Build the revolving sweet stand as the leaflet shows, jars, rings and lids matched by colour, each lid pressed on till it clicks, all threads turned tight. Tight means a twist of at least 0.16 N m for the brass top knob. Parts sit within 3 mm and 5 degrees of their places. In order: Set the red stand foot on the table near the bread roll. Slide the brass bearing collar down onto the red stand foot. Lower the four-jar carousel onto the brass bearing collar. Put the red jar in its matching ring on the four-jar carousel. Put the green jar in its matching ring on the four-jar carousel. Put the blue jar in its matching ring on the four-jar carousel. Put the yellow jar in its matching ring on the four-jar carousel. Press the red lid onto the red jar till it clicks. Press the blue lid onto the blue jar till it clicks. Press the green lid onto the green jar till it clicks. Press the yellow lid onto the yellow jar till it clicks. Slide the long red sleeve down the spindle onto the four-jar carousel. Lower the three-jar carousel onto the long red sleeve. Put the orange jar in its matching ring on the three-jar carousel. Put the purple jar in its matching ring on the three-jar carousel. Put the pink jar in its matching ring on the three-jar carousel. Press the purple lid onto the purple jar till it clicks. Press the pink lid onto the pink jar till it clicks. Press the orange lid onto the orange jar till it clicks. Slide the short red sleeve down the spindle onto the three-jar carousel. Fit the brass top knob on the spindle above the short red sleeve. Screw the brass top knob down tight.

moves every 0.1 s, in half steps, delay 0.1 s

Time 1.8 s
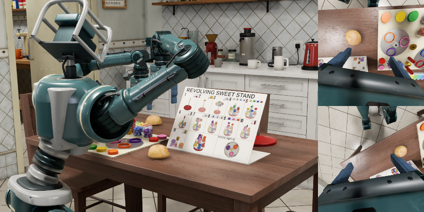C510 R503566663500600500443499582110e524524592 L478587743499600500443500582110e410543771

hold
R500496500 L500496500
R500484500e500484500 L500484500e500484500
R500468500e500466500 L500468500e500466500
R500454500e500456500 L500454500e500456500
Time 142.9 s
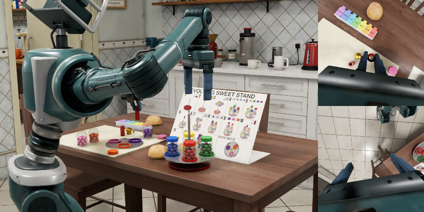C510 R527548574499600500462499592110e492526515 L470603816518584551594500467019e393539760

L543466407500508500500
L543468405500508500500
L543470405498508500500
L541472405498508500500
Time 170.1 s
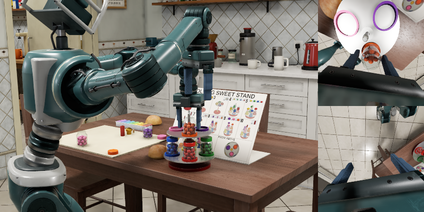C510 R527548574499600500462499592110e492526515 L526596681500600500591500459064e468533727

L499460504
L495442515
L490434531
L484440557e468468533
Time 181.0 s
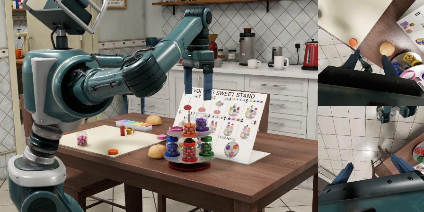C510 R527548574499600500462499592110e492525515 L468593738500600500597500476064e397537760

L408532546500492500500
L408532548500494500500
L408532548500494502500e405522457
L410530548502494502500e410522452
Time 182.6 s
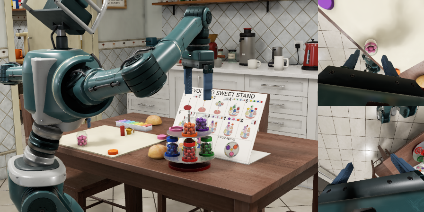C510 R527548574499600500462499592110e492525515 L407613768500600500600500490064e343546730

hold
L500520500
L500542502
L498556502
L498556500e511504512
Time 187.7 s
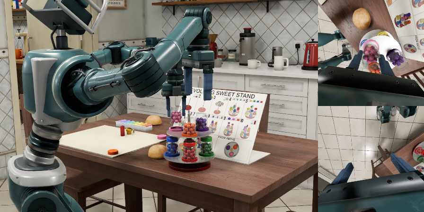C510 R527548574499600500462499592110e492525515 L514589703500600500600500510048e452528743

L500522500
L500518500
L500518500
L500510500
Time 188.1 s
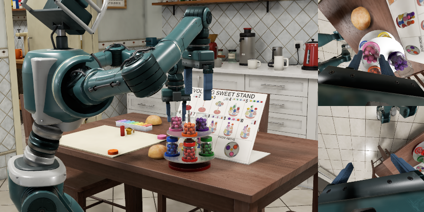C510 R527548574499600500462499592110e492525515 L514594703500600500600500510048e453531743

hold
hold
hold
L500500500500500500516
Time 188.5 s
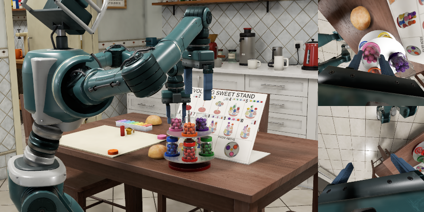C510 R527548574499600500462499592110e492525515 L514596703500600500600500510048e453531743

hold
hold
hold
L500490500
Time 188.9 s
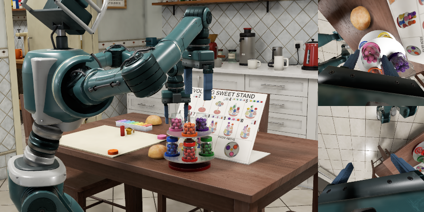C510 R527548574499600500462499592110e492525515 L514596703500600500600500510064e453531743

L500470500
L493448506
L481434514500498500500e476466511
L459436529e456466524
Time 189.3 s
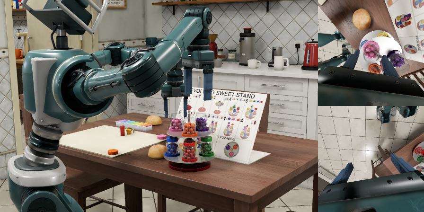C510 R527548574499600500462499592110e492525515 L513588704500600500600500510064e452529744

L437444542498498500500
L422460554498498500495
L413476560500498500500
L409490563500498502500
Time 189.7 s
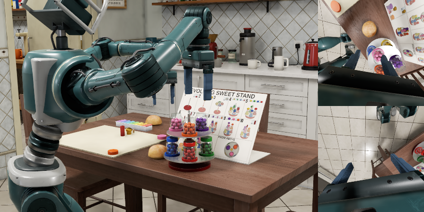C510 R527548574499600500462499592110e492525515 L499577713501600500599499512059e438524751

L409496563500498502500
L407504563500498502500e391516527
L407508563500498500500
L407512563
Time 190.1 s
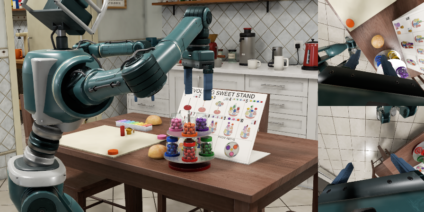C510 R527548574499600500462499592110e492525515 L479577726500600500599500513059e416527759

L407516561500498502500
L407518561500496502500
L409520563
L409524563
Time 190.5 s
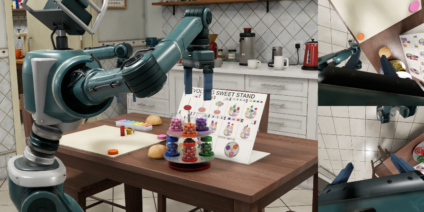C510 R527548574499600500462499592110e492525515 L459580739501600499599500515059e391535759

L409526561502498502500
L409526561
L411528560500498502500e414540453
L411530560500496502500
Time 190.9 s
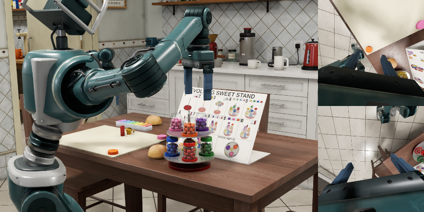C510 R527548574499600500462499592110e492525515 L440586752500600500599500516059e369544752

L411532560
L411534560
L411536560502498500500e445524446
L412536558e455520450
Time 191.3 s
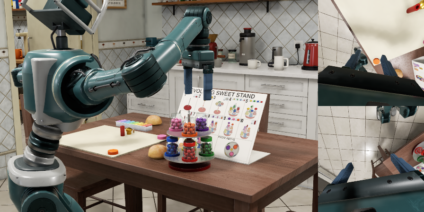C510 R527548574499600500462499592110e492525515 L420593764500600500598500518059e353550740

L412538558500498500500e464514457
L412540558500498502500e469510462
L412542558e477510468
L414544557502498502500
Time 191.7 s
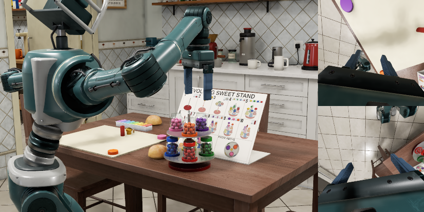C510 R527548574499600500462499592110e492525515 L401601776500600499598500520059e345554730

L416546557
L416548557500496502500
L418550557e499508496
L421554552502498500500e505514503
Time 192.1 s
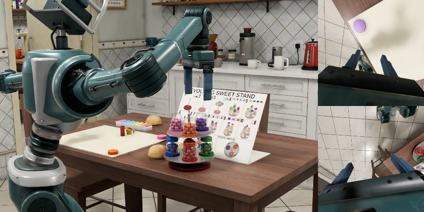C510 R527548574499600500462499592110e492525515 L383612788500600499598500522059e342554727

L427556549502498500500e508514507
L441550539
L465540528
L485526514
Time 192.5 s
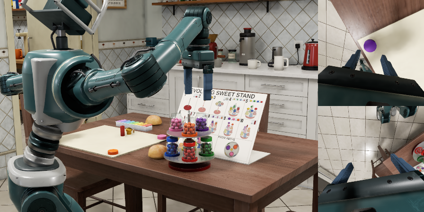C510 R527548574499600500462499592110e492525515 L369623797500600499597500523059e343557728

L495510505
hold
hold
hold
L500500500
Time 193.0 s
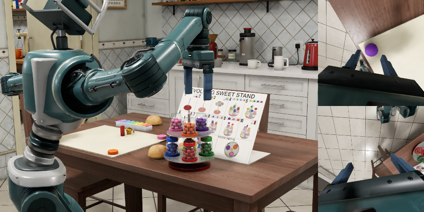C510 R527548574499600500462499592110e492525515 L368625799500600500597500523059e344558729

L500504500
L500514500
L502526500
L502536500
L500538502
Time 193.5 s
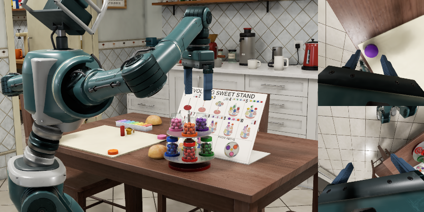C510 R527548574499600500462499592110e492525515 L368628798500600500597500523059e345558729

L500532500
L500522500
L500512500
hold
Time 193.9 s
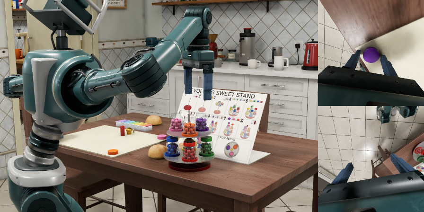C510 R527548574499600500462499592110e492525515 L368635799500600500597500523059e346560730

hold
L500500500500500500475
hold
hold
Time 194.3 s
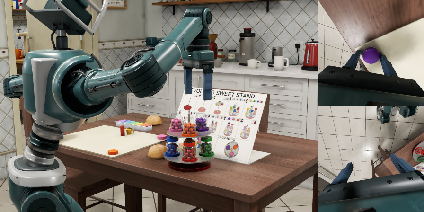C510 R527548574499600500462499592110e492525515 L368635799500600500597500523056e346560730

hold
hold
hold
L500496498
L503484497e497502495
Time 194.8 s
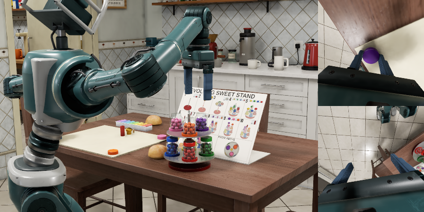C510 R527548574499600500462499592110e492525515 L368635799500600500597500523044e346560730

L511468494
L533458483
L554454468
L575454457
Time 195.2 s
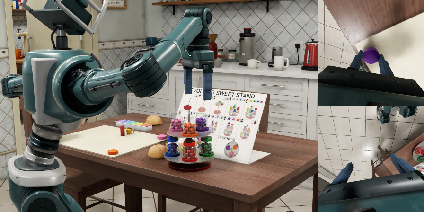C510 R527548574499600500462499592110e492525515 L371630797500600500597500523044e345559729

L586456453e498494498
L592458452498504498500e503498505
L594460451e509496514
L594462451498504500500e515494521
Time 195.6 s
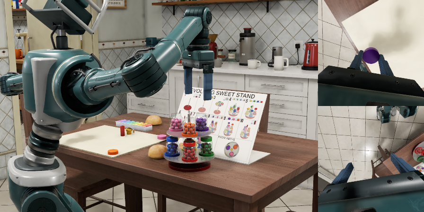C510 R527548574499600500462499592110e492525515 L389620787500600500598500522044e344557728

L594464451500506500500e523490530
L596466451500506498500e528494533
L596468451500504498500
L596470451498504498500
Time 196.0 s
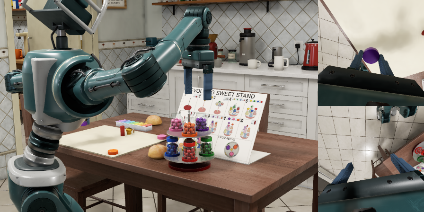C510 R527548574499600500462499592110e492525515 L409612777500600500598500518044e348556734

L595472449498506500500
L595472449
L595472449500504500500e564474552
L595472449500506498500e570474548
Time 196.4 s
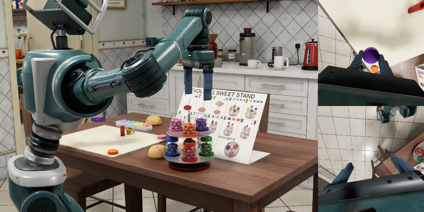C510 R527548574499600500462499592110e492525515 L429605767499600500599501515044e358551745

L597472448500506498500
L597474448500504498500
L595474447498504498500
L595474447498504498500
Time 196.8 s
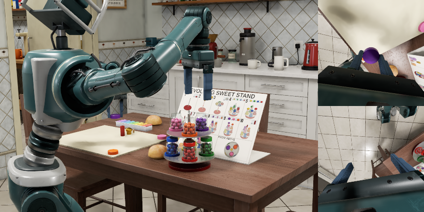C510 R527548574499600500462500592110e492525515 L450600756500600501599500511044e375543755

L595474447500504500500
L595476447500506500500e605448512
L595476445e607454504
L593474445500504498500e603460494
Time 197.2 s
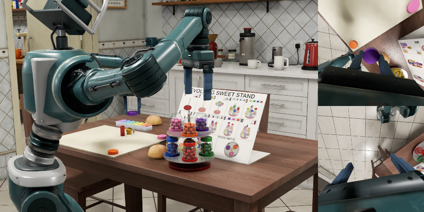C510 R527548574500600500462500592110e492525515 L470594745499600500600501508044e398532760

L594476443500506498500e605462486
L595476445500506498500
L595476445500504500500
L592478443500504500500
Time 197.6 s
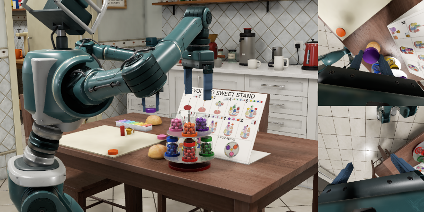C510 R527548574499600500462500592110e492525515 L491589733500600500600500504044e421524757

L592476443500506498500
L592476441e589480450
L590478442500504498500
L592476441500506500500
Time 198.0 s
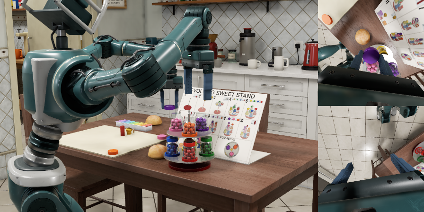C510 R527548574500600500462500592110e492525515 L510584721500600500600500501044e442520748

L590478442500506500500
L586478443
L578480444
L559484459e548498438
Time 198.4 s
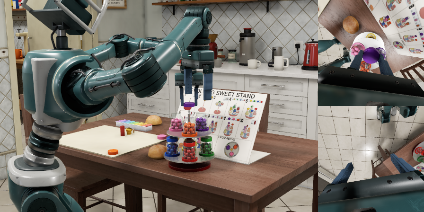C510 R527548574500600500462500592110e492525515 L530579709499600500600501498044e460520734

L539492473
L520496488
hold
hold
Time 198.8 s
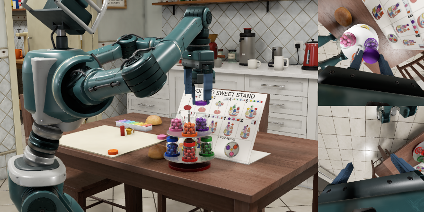C510 R527548574499600500462499592110e492525515 L539577702500600500600500498044e468520723

hold
L500500502500502500500
L500502502
L500514500500500500500
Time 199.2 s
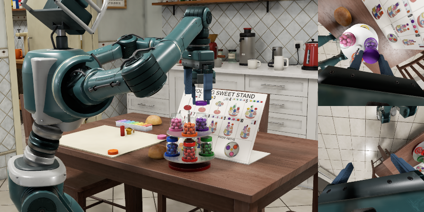C510 R527548574499600500462499592110e492525515 L539577702500600500600500497044e468520724

L500528498
L498534498
L498534500
L500528500
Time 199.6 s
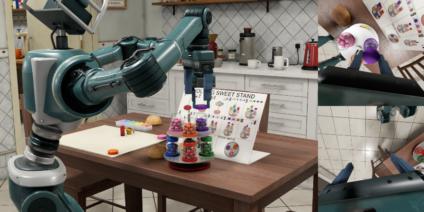C510 R527548574499600500462499592110e492525515 L539582702500600500600500497044e468523724

L502522500
L500520498
L500518500
L500518500
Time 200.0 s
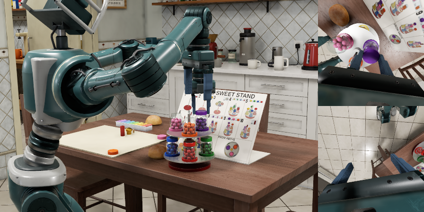C510 R527548574499600500462499592110e492525515 L539587702500600500600500497044e468526725

L500522498e503504497
L498526498
L498532498
L500534500
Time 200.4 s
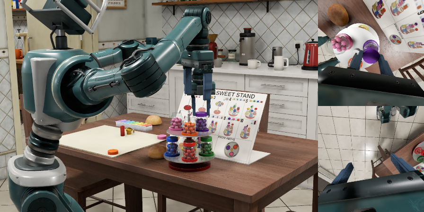C510 R526548573500600500462499592110e492525515 L539588702500600500600500497044e469526724

hold
L498532498
hold
L498530498
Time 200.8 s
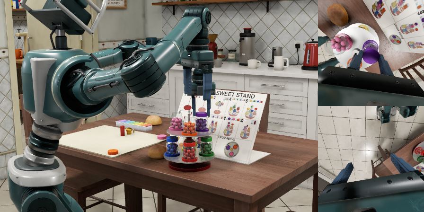C510 R526548573500600500462499592110e492525515 L539588702500600500600500497044e469526724

L498522498
L498512498
L498504498
L498498498500500500515
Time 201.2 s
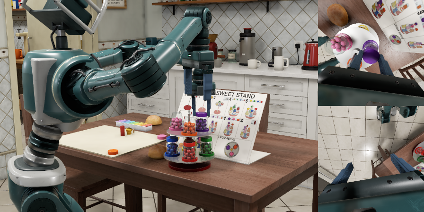C510 R527548574499600500462499592110e492525515 L539588702500600500600500497044e469526724

L498496498
hold
hold
L500498500
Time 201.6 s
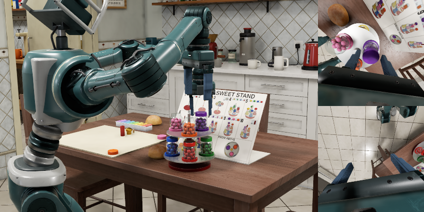C510 R527548574499600500462499592110e492525515 L539588702500600500600500497059e468525725

L500486502
L497472507
L489476525
L477488546
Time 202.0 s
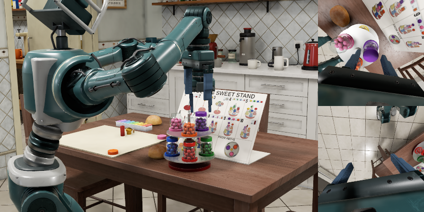C510 R527548574499600500462499592110e492525515 L539584703500600500600500497059e468524725

L466500571e460492550
L455508585e449494558
L446516593e444500561
L444520594
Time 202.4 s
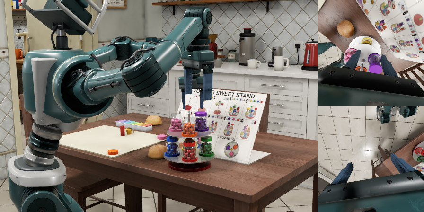C510 R527548574499600500462499592110e492525515 L530585718500600500600500497059e460523735

L446524591
L446530591
L448532591e445516540
L450536591e448514534
